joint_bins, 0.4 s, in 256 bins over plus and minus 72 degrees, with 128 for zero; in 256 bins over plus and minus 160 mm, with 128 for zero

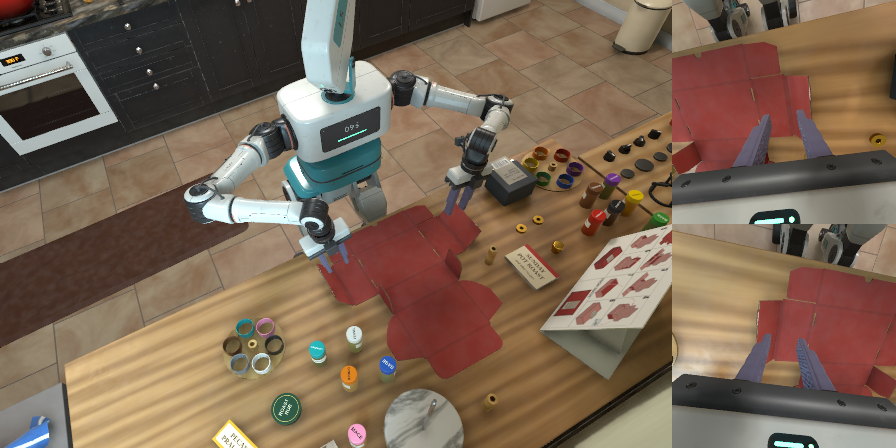R joints 105 54 -96 107 -74 87 -127, 437 -215 115, 0 16 -99, 1 99 16, 44. L joints 78 48 -61 106 -87 104 -123, 441 198 114, 0 -15 -99, 1 99 -15, 44. Torso joints 254. Base. Camera 1053 -449 1166, -56 22 -80, 46 89 -7

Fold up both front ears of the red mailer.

131 135 127 157 126 126 150 88 133 135 118 156 135 122 151 87 125 128 128 128
